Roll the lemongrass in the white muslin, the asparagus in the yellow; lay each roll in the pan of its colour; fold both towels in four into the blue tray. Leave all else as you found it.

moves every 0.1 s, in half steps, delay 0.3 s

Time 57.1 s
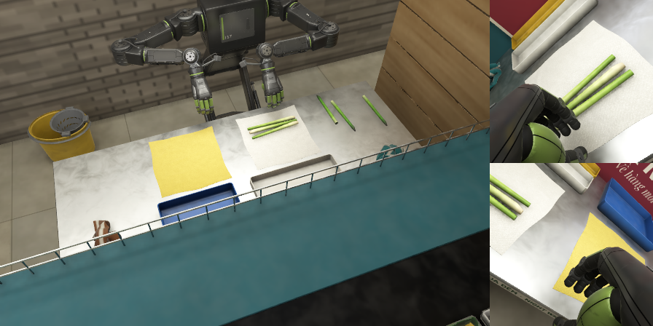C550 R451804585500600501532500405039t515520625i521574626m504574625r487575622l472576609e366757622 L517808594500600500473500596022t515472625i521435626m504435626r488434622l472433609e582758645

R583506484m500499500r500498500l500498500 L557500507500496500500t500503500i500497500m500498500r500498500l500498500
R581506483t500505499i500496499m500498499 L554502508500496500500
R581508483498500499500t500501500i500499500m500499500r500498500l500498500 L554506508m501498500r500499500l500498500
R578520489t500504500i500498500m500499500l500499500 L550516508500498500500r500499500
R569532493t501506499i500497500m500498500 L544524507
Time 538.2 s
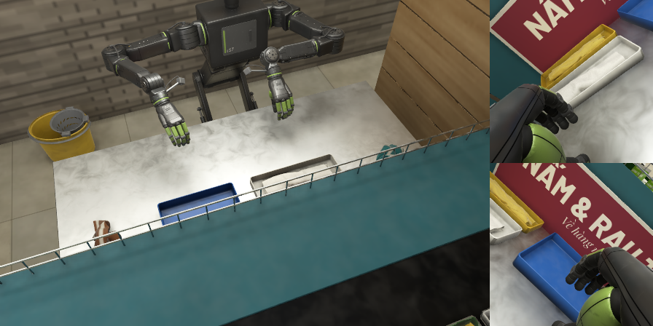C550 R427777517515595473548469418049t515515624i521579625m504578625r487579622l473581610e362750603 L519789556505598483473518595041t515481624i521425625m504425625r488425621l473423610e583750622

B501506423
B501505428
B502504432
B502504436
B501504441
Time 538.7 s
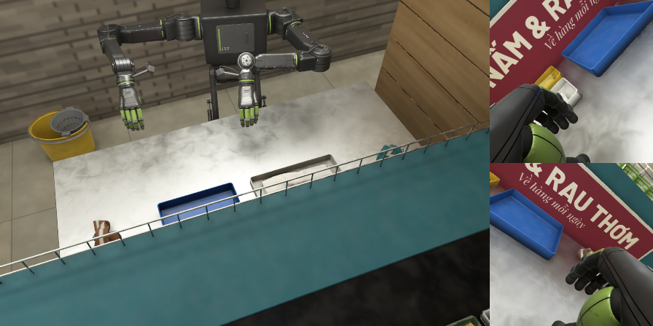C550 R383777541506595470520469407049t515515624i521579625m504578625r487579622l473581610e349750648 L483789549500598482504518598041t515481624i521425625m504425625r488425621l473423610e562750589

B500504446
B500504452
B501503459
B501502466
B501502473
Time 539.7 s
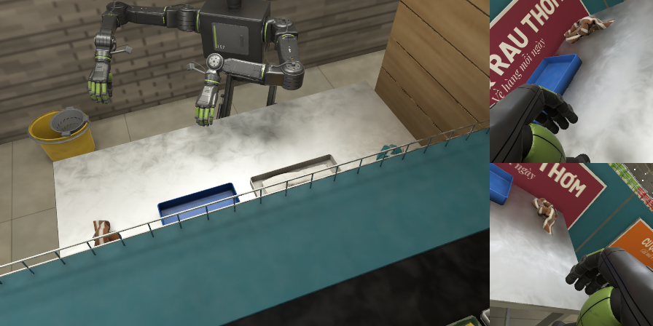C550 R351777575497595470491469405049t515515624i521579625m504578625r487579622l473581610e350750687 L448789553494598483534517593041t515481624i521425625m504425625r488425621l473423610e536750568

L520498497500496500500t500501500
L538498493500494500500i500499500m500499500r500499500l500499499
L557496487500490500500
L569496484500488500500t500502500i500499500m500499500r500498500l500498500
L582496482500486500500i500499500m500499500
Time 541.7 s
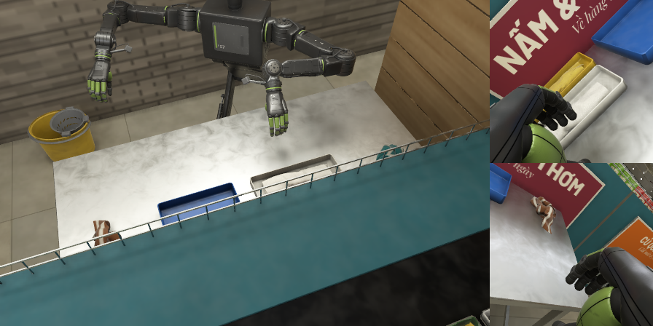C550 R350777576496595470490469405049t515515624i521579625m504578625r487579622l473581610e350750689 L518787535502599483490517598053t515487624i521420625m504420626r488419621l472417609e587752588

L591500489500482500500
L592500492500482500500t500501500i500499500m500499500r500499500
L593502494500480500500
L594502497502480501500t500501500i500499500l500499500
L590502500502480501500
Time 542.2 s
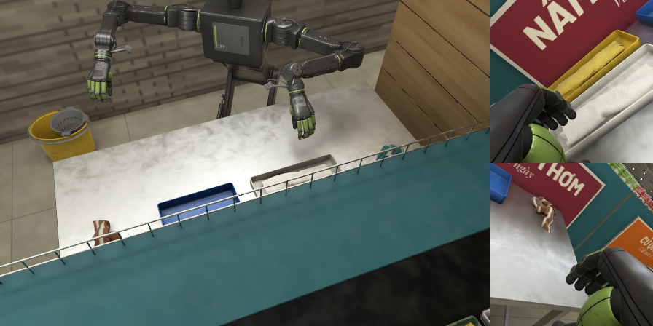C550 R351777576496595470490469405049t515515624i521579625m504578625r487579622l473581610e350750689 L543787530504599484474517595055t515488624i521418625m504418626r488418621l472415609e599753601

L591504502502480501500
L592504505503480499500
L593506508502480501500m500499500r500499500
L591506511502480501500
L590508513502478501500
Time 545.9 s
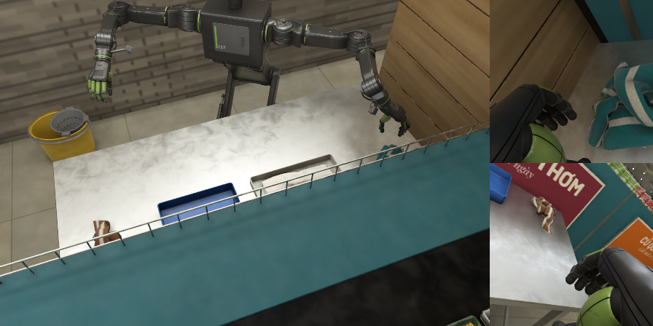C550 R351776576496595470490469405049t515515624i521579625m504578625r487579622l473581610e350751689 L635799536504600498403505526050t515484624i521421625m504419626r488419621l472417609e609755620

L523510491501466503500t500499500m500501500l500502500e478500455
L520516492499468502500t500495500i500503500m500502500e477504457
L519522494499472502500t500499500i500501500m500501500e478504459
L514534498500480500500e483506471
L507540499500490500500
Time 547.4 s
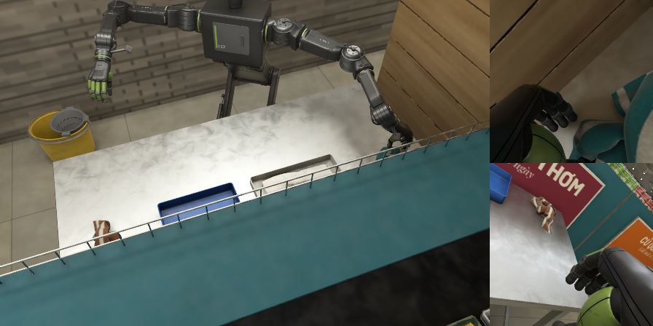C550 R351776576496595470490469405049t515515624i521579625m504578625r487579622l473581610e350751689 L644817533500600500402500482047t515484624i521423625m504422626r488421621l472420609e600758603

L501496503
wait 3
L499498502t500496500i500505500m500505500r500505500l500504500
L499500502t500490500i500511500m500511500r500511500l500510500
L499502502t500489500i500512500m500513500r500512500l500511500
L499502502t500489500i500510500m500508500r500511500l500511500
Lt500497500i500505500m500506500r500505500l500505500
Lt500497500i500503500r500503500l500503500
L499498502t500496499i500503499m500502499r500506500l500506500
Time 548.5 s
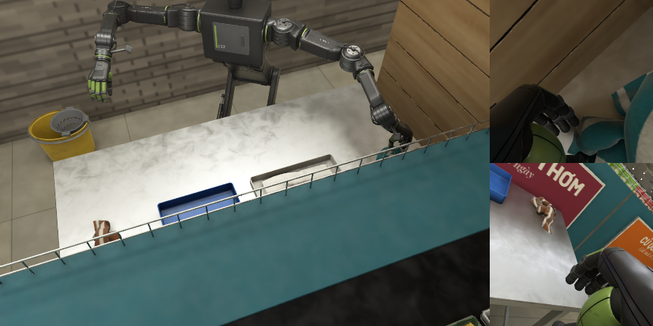C550 R351776576496595470490469405049t515515624i521579625m504578625r487579622l473581610e350751689 L644818533500600500402500482029t515476624i521432625m504432626r488431621l472429610e600758603

Lt501485496i499509498m500504498r500507500l500507500
Lt503476491i499513495m500507497
Lt503477491i499512496m500507498r500503500l501503500
Li500510496m500505498r500502500l501502500
Lm500503499r500502500l500502500
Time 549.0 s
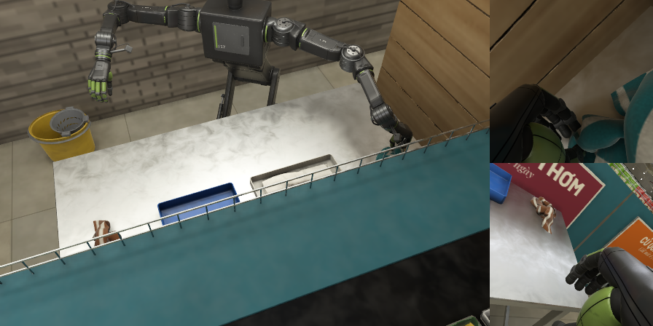C550 R351776576496595470490469405049t515515624i521579625m504578625r487579622l473581610e350751689 L644818533500600500402500482005t516462622i521443624m504440624r488442622l472440610e600758603

Lt502485493i500513496m500503500r500503500l500503500
Lt502485493
Lt502484493i498514495m500502500r500502500l500502500
Lt503484493i498514494m500503499r500502500l500502500
L498494504i498515494r500502500l500502500
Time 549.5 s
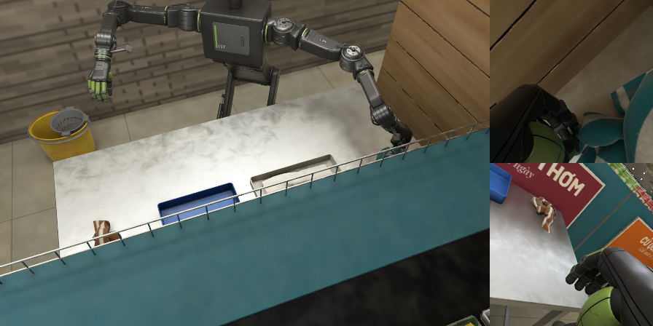C550 R351776576496595470490469405049t515515624i521579625m504578625r487579622l473581610e350751689 L644818533500600500402500482000t516456620i522443624m504447622r488445622l472443610e600758603

L496484503501502498500t504484493m501503499r500502500
L494470503499506497500i499516494l500501499
L491458504500510496500t504483492l500501500
L488448505500512496500m500504499r500501500l500501500
L487442504500514496500i499517494
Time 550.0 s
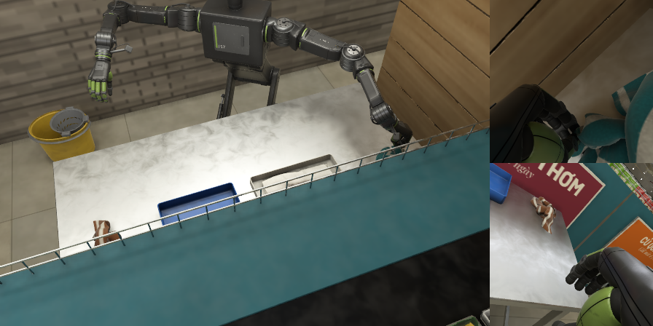C550 R351776576496595470490469405049t515515624i521579625m504578625r487579622l473581610e350751689 L644816533501600500401501483000t514454621i520443625m504448623r488449622l472447610e600758603

L485436503501516494500
L485432503500516491500t504482491m500504498r500501500l500501500
L482428504500518491500t504481491i498517493r500502500l500502500
L479424505501520489500
L477422506500524487500
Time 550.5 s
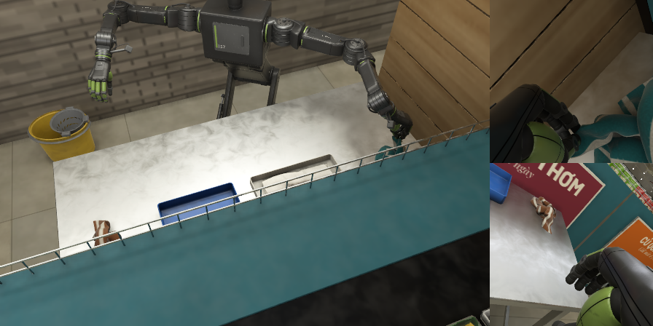C550 R351776576496595470490469405049t515515624i521579625m504578625r487579622l473581610e350751689 L640802533506600500400506496000t515455621i522444626m504450623r488450622l472448609e604755609

L474418507498526483500t504481491
L472414506496526482500
L470414505496526482500
L471416508496526482500
L471414508494526481500
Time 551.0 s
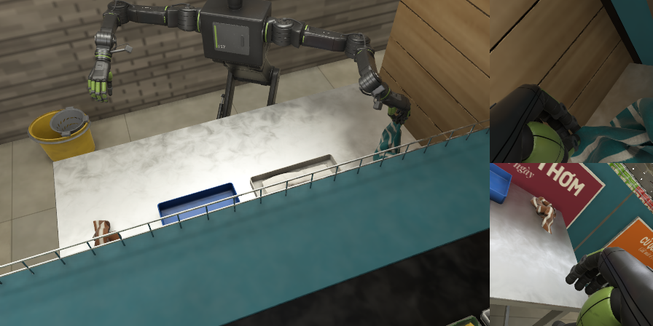C550 R351776576496595470490469405049t515515624i521579625m504578625r487579622l473581610e350751689 L635781534519598496403519516000t514455621i520444626m504450623r488452622l472450609e607753616

L471412508494528481500
L469414508493528483500
L468414510491528482500
L468414513490526484500
L467416516490526484500
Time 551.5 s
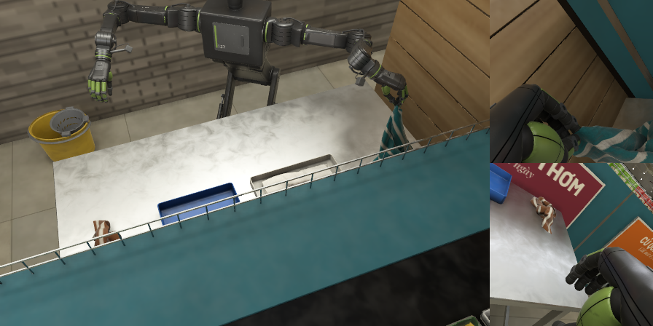C550 R351776576496595470490469405049t515515624i521579625m504578625r487579622l473581610e350751689 L627755536534592484417538540000t514455621i520444626m504450623r488452622l472450609e609753621

L466420518490526486500
L463418519488526485500
L462420521487524486500
L461422523487524486500
L460422524487524486500
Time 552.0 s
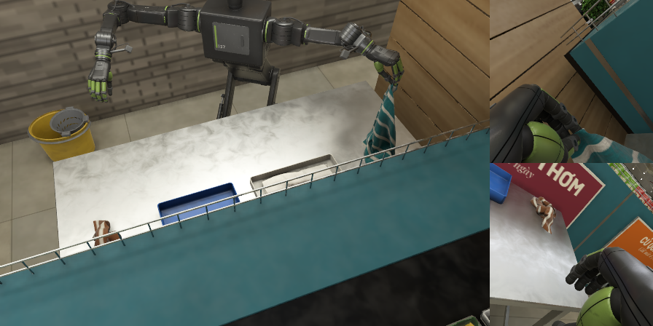C550 R351776576496595470490469405049t515515624i521579625m504578625r487579622l473581610e350751689 L619735539541585467433553553000t514455621i520444626m504450623r488452622l472450609e610752623

L459422526486524488500
L458424528488522489500
L461426527487522491500
L463434524487520491500
L468442522489518492500
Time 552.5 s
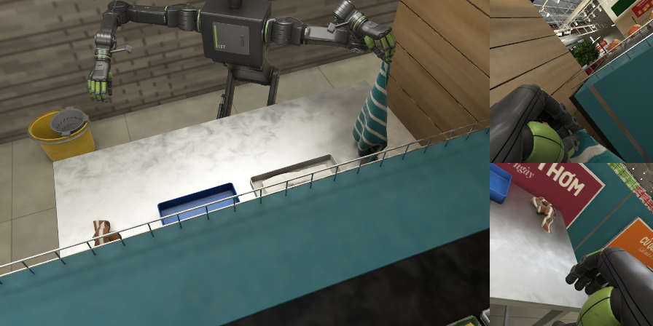C550 R351776576496595470490469405049t515515624i521579625m504578625r487579622l473581610e350751689 L609714545542574448453567558000t514455621i520444626m504450623r488452622l472450609e610751623

L476452517489514494500
L483466511493510496500
L492482507496506498500
hold
hold
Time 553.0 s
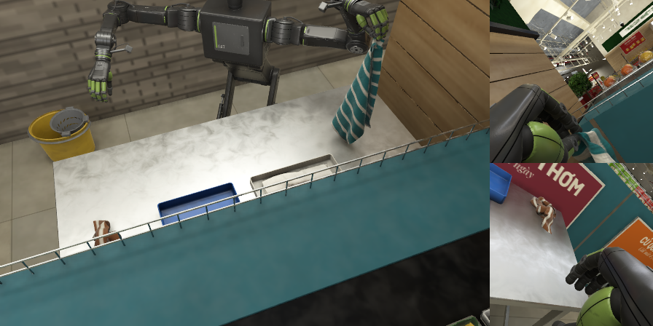C550 R351776576496595470490469405049t515515624i521579625m504578625r487579622l473581610e350751689 L600698550538565434468576557000t514455621i520444626m504450623r488452622l472450609e608749620

hold
hold
hold
L500500500
hold
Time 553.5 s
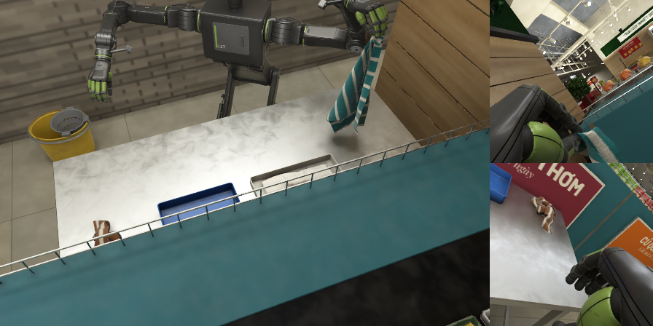C550 R351776576496595470490469405049t515515624i521579625m504578625r487579622l473581610e350751689 L599697550537564433469577556000t514455621i520444626m504450623r488452622l472450609e608749619

hold
hold
hold
hold
hold
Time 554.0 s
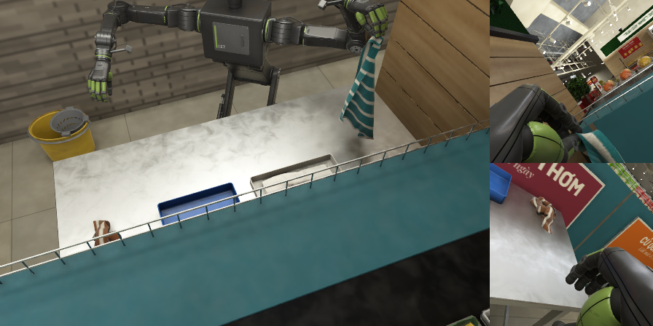C550 R351776576496595470490469405049t515515624i521579625m504578625r487579622l473581610e350751689 L599697550537564433469576557000t514455621i520444626m504450623r488452622l472450609e608749619

hold
hold
hold
hold
hold
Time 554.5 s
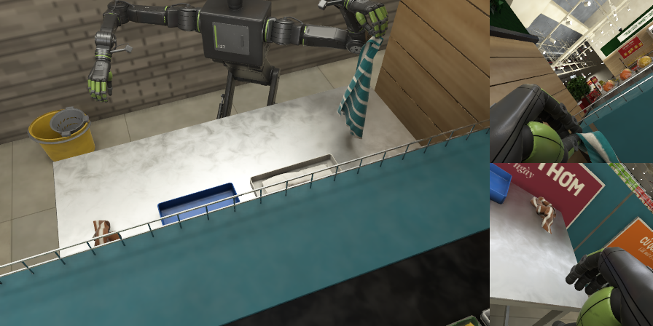C550 R351776576496595470490469405049t515515624i521579625m504578625r487579622l473581610e350751689 L599697550537564433469576557000t514455621i520444626m504450623r488452622l472450609e608749619

hold
hold
hold
hold
hold
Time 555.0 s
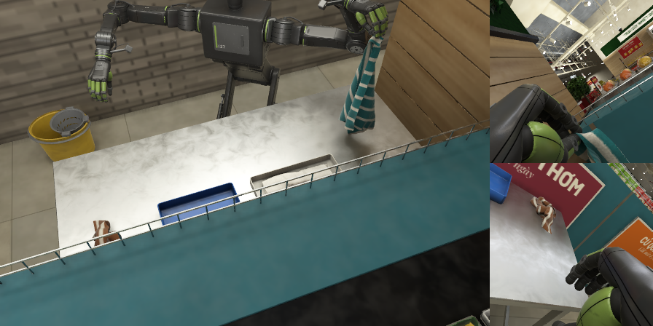C550 R351776576496595470490469405049t515515624i521579625m504578625r487579622l473581610e350751689 L599697550537564433469576557000t514455621i520444626m504450623r488452622l472450609e608749619

hold
hold
hold
hold
hold
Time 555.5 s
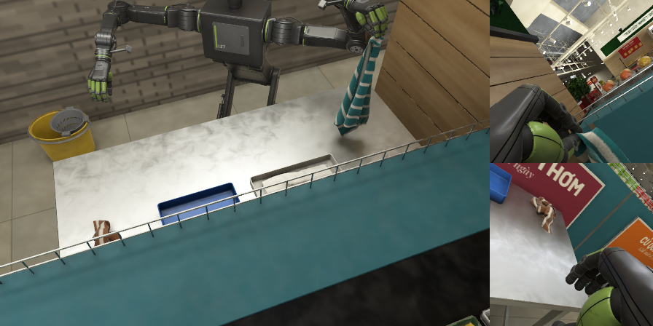C550 R351776576496595470490469405049t515515624i521579625m504578625r487579622l473581610e350751689 L599697550537564433469576557000t514455621i520444626m504450623r488452622l472450609e608749619

hold
hold
hold
hold
hold
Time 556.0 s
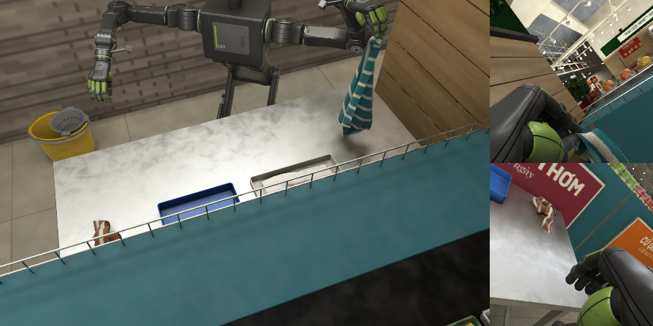C550 R351776576496595470490469405049t515515624i521579625m504578625r487579622l473581610e350751689 L599697550537564433469576557000t514455621i520444626m504450623r488452622l472450609e608749619

hold
hold
hold
hold
hold
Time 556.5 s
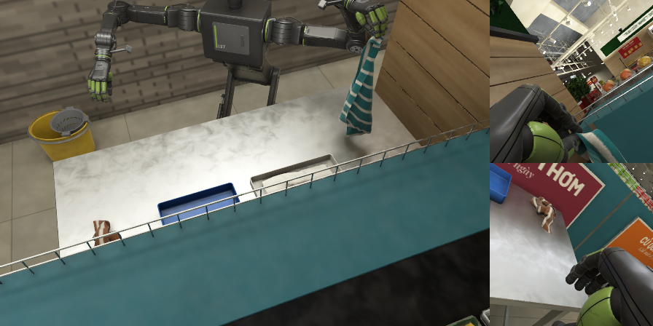C550 R351776576496595470490469405049t515515624i521579625m504578625r487579622l473581610e350751689 L599697550537564433469576557000t514455621i520444626m504450623r488452622l472450609e608749619

hold
hold
hold
hold
hold
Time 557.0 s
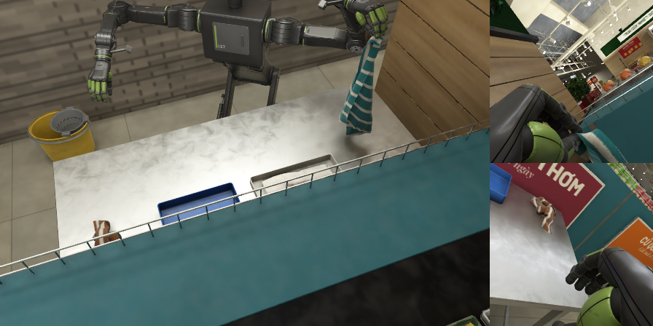C550 R351776576496595470490469405049t515515624i521579625m504578625r487579622l473581610e350751689 L599697550537564433469576557000t514455621i520444626m504450623r488452622l472450609e608749619

hold
hold
hold
hold
hold
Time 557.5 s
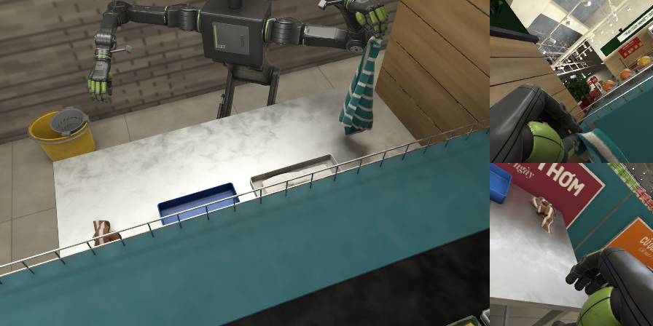C550 R351776576496595470490469405049t515515624i521579625m504578625r487579622l473581610e350751689 L599697550537564433469576557000t514455621i520444626m504450623r488452622l472450609e608749619

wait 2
B501498502
B503491508
B506481517
B510472527
B513464535
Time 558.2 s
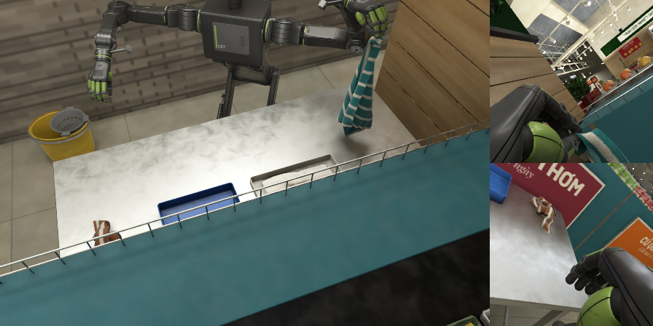C550 R351776576496595470490469405049t515515624i521579625m504578625r487579622l473581610e350751688 L600697550537564433469576556000t514455621i520444626m504450623r488452622l472450609e608749619

B516456542
B518449548
B521444553
B522442556
B524439559
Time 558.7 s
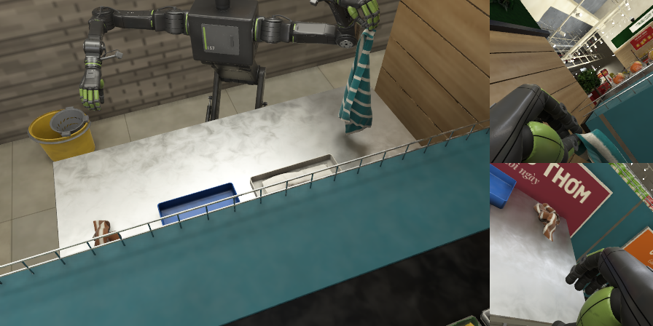C550 R345776562499595469500469405049t515515624i521579625m504578625r487579622l473581610e332751673 L595697562544564437463577553000t514455621i520444626m504450623r488452622l472450609e596748631

B525436562
B525436562
B524438560
B522441557
B520445553
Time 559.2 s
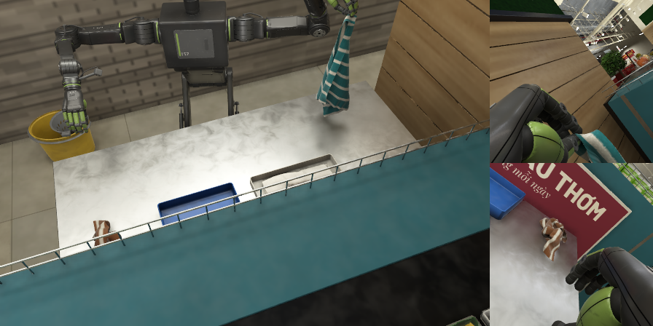C550 R338776530506595470521469407049t515515624i521579625m504578625r487579622l473581610e301751636 L582697584556564448453576544000t514455621i520444626m504450623r488452622l472450609e568749652

B519450549
B516456542
B513463535
B510471528
B507480520
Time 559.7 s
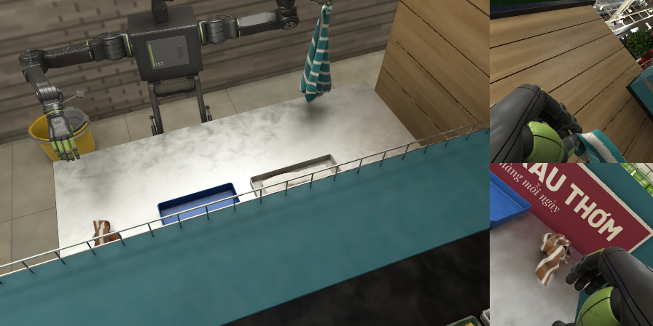C550 R337777498512595472540469413049t515515624i521579625m504578625r487579622l473581610e280751595 L564696602566564461445577533000t514455621i520444626m504450623r488452622l472450609e537749666

B504490510
hold
hold
L503500504
hold
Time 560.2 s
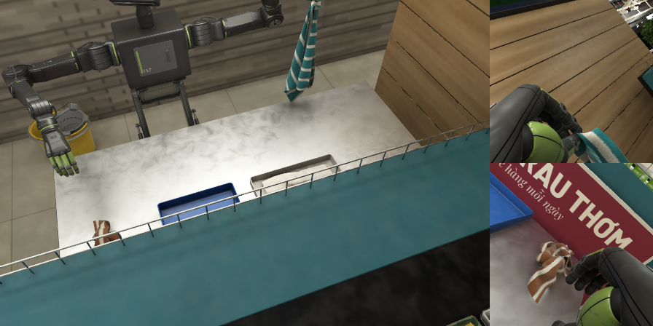C550 R339777484515595473548469418049t515515624i521579625m504578625r487579622l473581610e273751575 L556696608569564467442577528000t514455621i520444626m504450623r488452622l472450609e523749670

hold
hold
hold
hold
hold
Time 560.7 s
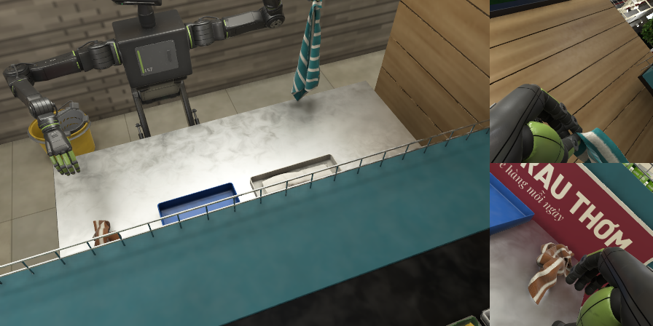C550 R340776485515595473547469418049t515515624i521579625m504578625r487579622l473581610e273751575 L557697609569564467442576528000t514455621i520444626m504450623r488452622l472450609e523749670

hold
hold
hold
hold
hold
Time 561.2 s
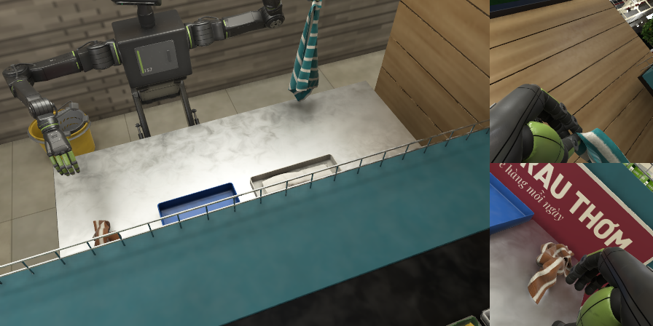C550 R340776485515595473547469418049t515515624i521579625m504578625r487579622l473581610e273751575 L557697609569564467442576528000t514455621i520444626m504450623r488452622l472450609e523749670

hold
hold
hold
hold
hold
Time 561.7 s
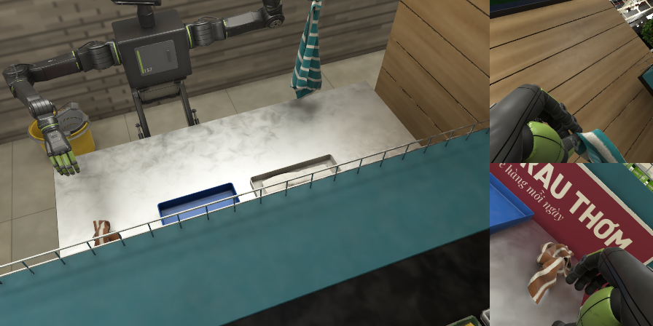C550 R340776485515595473547469418049t515515624i521579625m504578625r487579622l473581610e273751575 L557697609569564467442576528000t514455621i520444626m504450623r488452622l472450609e523749670

hold
hold
hold
hold
hold
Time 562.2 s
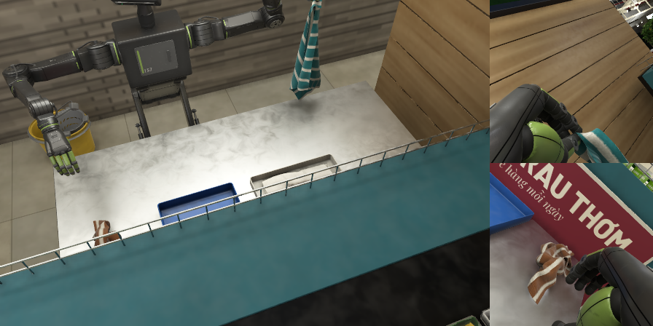C550 R340776485515595473548469418049t515515624i521579625m504578625r487579622l473581610e273751575 L557697609569564467442576528000t514455621i520444626m504450623r488452622l472450609e523749670

hold
hold
hold
hold
hold
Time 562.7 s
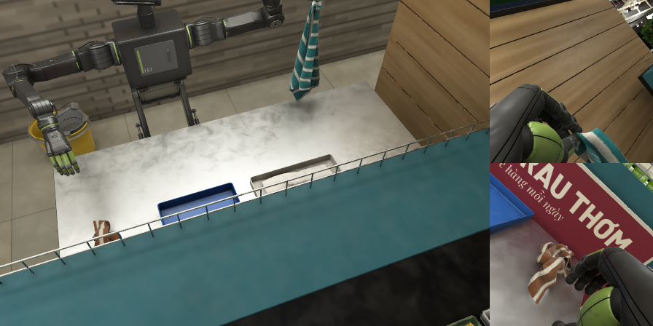C550 R340776485515595473548469418049t515515624i521579625m504578625r487579622l473581610e273751575 L557697609569564467442576528000t514455621i520444626m504450623r488452622l472450609e523749670

hold
hold
hold
hold
hold
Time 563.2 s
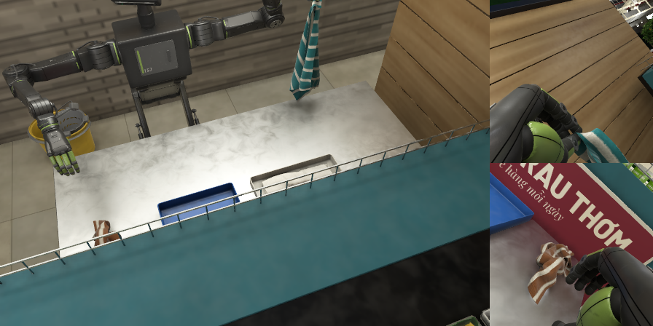C550 R340776485515595473548469418049t515515624i521579625m504578625r487579622l473581610e273751575 L557697609569564467442576528000t514455621i520444626m504450623r488452622l472450609e523749670

hold
hold
hold
hold
hold
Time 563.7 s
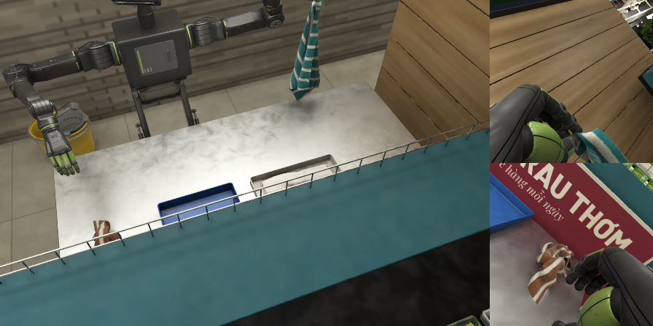C550 R340776485515595473548469418049t515515624i521579625m504578625r487579622l473581610e273751575 L557697609569564467442576528000t514455621i520444626m504450623r488452622l472450609e523749670

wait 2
R507498504502498496500m500501500 L489496487500504500500
R517500507505496496500i500501500l500501500 L479492471498510499500
R529500509508494493500 L469488457499516497500
R535500511510492489500t500499500m500501500r500501500 L462486447499518497500
R543500513511490488500 L456486437497520496500
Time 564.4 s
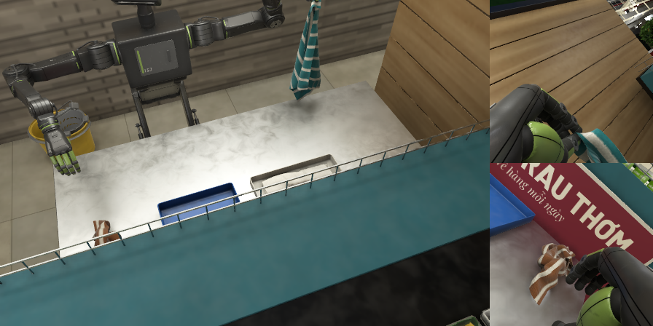C550 R341776485516595474548469418049t515515624i521579625m504579625r487579622l473581610e273751575 L555697607568564466442577529000t514455621i520444626m504450623r488452622l472450609e523748669

R544500514511490488500i500501500r500501500l500501500 L451484429497524496500
R546500515512490486500t500499500 L449482428497526496500
R547502518514490487500i500501500m500501500r500501500l500501500 L449482428496526498500
R547502518514490487500t500499500 L447484432496524498500
R547500518514490487500t500498500i500501500m500501500r500501500l500501500 L444484435497526496500
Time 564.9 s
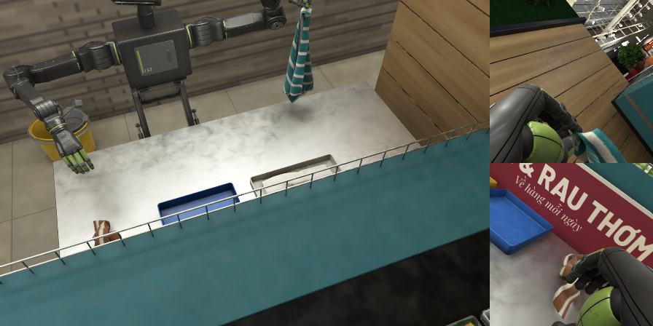C550 R352777489527595485552472419051t515514625i521580625m504580625r487580621l473583610e276750572 L544693590563562452451579538000t514455621i520444626m504450623r488452622l472450609e525745661

R546500515514490487500 L440484437497526496500
R548500516514490487500i500501500m500501500r500502500l500501500 L438486441496526498500
R547500518514492487500 L434486445496528498500
R547500518514492487500i500502500m500502500l500501500 L432488449496528498500e496488469
R547502518514490487500e517494480 L427488453496528498500e495486470
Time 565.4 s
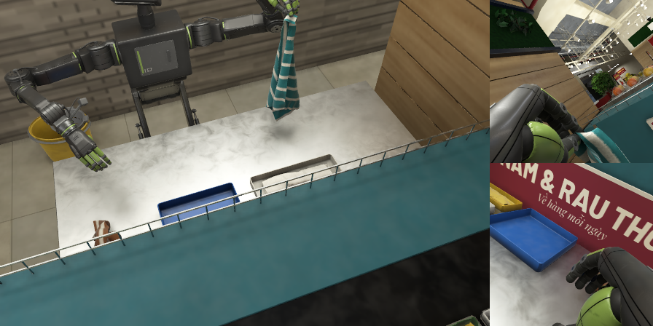C550 R365777493539592500556476421054t515512625i521581625m504581625r487581621l473584609e279749566 L528689571551559437463581546000t514455621i520444626m504450623r488452622l472450609e525741649

R547502518514490487500t500499500r500501500 L424488456496528500500
R548500516513492489500 L424488460496528500500
R549502519513492489500t500498500i500501500m500501500l500501500 L423490462496528498500
R549500519514492487500 L419492465496528498500
R547500518514490487500r500501500l500501500 L419492469498528499500
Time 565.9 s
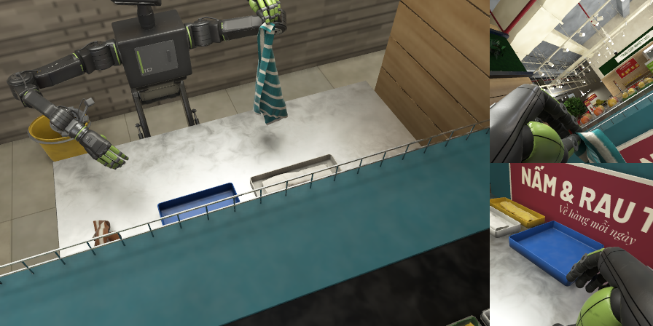C550 R379778498549586515560479423057t515511625i521583625m504583625r487583621l473585609e284748561 L509686557534557425477582552000t514455621i520444626m504450623r488452622l472450609e524738640

R548500516515490488500e525522474 L418492471497528501500
R550500517515492488500t501499500i500501500m500501500r500502500l500501500e527528474 L418492471497526501500
R550502517515492488500e526526475 L418494471498526499500
R547502518514492490500t500499500i500501500m500501500e530524477 L418494471498528499500
R544500516513494489500t500499500 L424494474497526501500
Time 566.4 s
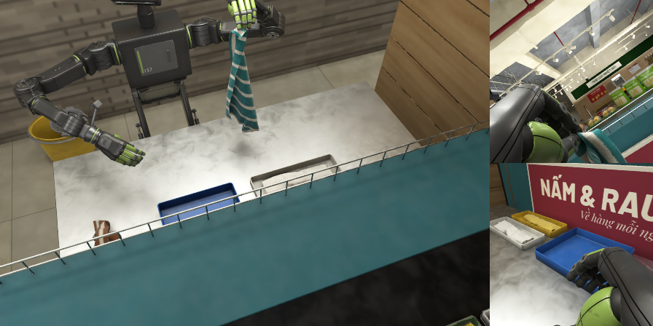C550 R393778503556577531565483426059t515510625i521584625m504584625r487584621l473587609e290751554 L486684547514555417491584554000t513455621i520444626m504450623r488452622l472450609e521735630

R540500514512494490500t500499500i500501500m500501500 L432494478497524501500
R534500513511494492500 L448494482497518501500
R524500510507496495500 L462494487497512501500
R512498506 L478496495498508499500
R504498505501500498500 L493498501
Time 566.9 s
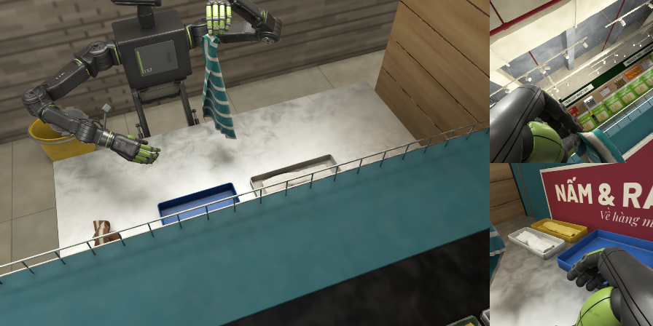C550 R405779507561566544568486428062t515509625i521585625m503585625r487586621l473588609e297757548 L465683539494554416504584553000t513455621i520445626m504450623r488452622l472450609e517733618

hold
hold
hold
R499498502
hold
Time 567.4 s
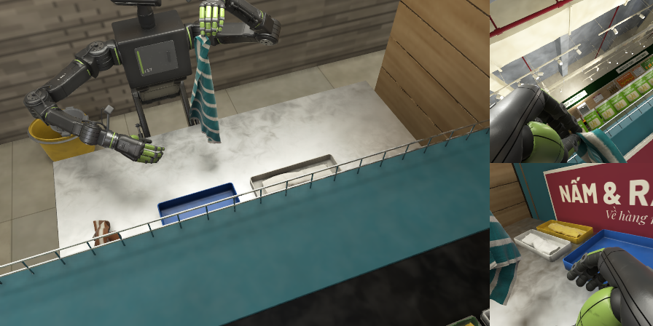C550 R407779508562564546568486429062t515508625i521585625m503585625r487586621l473588609e300759547 L461683537491553416506585552000t513455621i520445626m504450623r488452622l472450609e516733615

hold
hold
hold
L500498504
R499498502 L499498506
